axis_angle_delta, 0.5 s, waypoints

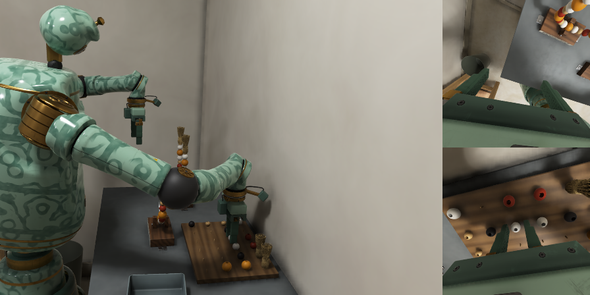R 560 -182 32, 0 0 -100, -12 -99 0, 32. L 360 332 214, 0 -1 -100, 1 -100 1, 110. Base. Camera 123 -1173 583, 35 90 -25, 94 -35 6

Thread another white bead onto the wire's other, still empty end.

right position: 0.0 0.0 -0.2; rotation: 0.05 -0.10 -0.99 0.5; gripper: 0.0
left position: -0.1 0.1 0.0; rotation: 0.67 -0.12 -0.73 0.5
base: 0.0 0.0 0.0
